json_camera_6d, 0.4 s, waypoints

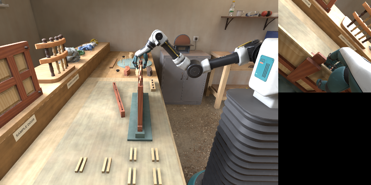R 10 -173 1058, -2 89 45, -99 4 -12, 27, tips 15 26 125, 21 68 126, 5 68 125, -13 68 122, -28 69 109. Base. Camera 598, 1 -90 -44
{"arm": {"position": [0.010, -0.173, 1.058], "rotation": [0.122, 0.450, -0.884, -0.992, 0.041, -0.117], "gripper": 0.027, "thumb": [0.015, 0.026, 0.125], "index": [0.021, 0.068, 0.126], "middle": [0.005, 0.068, 0.125], "ring": [-0.013, 0.068, 0.122], "little": [-0.028, 0.069, 0.109]}, "base": [0.000, 0.000, 0.000]}

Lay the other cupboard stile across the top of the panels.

{"arm": {"position": [0.010, -0.194, 1.048], "rotation": [0.122, 0.450, -0.884, -0.992, 0.040, -0.117], "gripper": 0.027, "thumb": [0.015, 0.026, 0.125], "index": [0.021, 0.069, 0.126], "middle": [0.004, 0.068, 0.125], "ring": [-0.013, 0.068, 0.121], "little": [-0.028, 0.069, 0.109]}, "base": [0.000, 0.000, 0.000]}
